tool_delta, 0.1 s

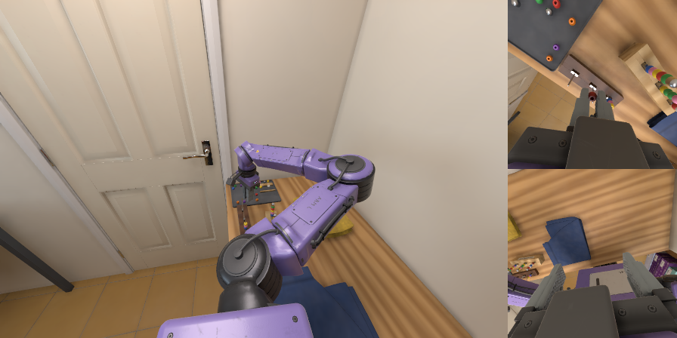R 299 139 -11, 0 100 0, 10 0 -99, 94. L -24 494 542, 1 100 1, 63 1 -78, 14. Base. Head 84 33. Camera 636, 0 55 84, 100 0 0

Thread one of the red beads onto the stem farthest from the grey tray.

R500500500500500500500 L459540501499499500496 B500500500
